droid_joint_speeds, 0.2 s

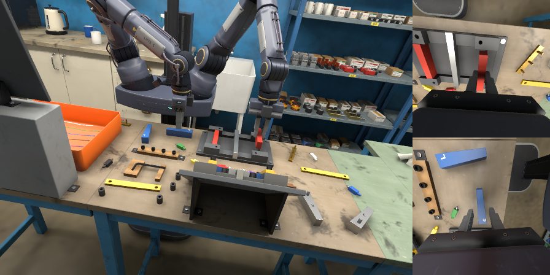R joints -28 60 30 91 -47 60 -14, 360 138 59, 0 0 -100, -100 -9 0, 36. L joints 33 17 0 108 -19 38 -22, 388 434 78, 14 0 -99, 0 100 0, 16. Torso joints 581. Base. Camera 1128 301 487, -85 -6 -52, -13 99 10

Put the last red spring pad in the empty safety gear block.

[0.00, 0.00, 0.00, 0.00, 0.00, 0.00, 0.00, 0.67, 0.00, 0.05, -0.01, 0.02, -0.02, -0.07, 0.02, 1.00, 0.000, 0.000, 0.000, 0.00]
